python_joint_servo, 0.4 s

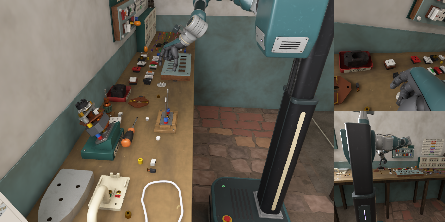R joints 100 50 -121 135 -142 83 -39, 459 -139 963, 18 21 -96, 76 -65 0, 52, tips 15 1 124, 15 92 125, 7 44 74, -10 40 66, -22 39 60. Torso joints 738. Base. Camera 352 962 1375, 8 -86 -51, -100 -10 0
arm.servo_j([1.740, 0.876, -2.120, 2.357, -2.475, 1.456, -0.681])
arm.gripper.move(0.052)
arm.move_thumb(0.015, 0.001, 0.124)
arm.move_index(0.015, 0.092, 0.125)
arm.move_middle(0.007, 0.044, 0.074)
arm.move_ring(-0.010, 0.040, 0.066)
arm.move_little(-0.022, 0.039, 0.060)
torso.move(0.738)
base.move(0.000, 0.000, 0.000)

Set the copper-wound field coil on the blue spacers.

arm.servo_j([1.789, 1.173, -2.156, 2.277, -2.486, 1.268, -1.020])
arm.move_thumb(0.015, 0.002, 0.124)
arm.move_index(0.015, 0.093, 0.125)
arm.move_little(-0.021, 0.039, 0.060)
torso.move(0.734)
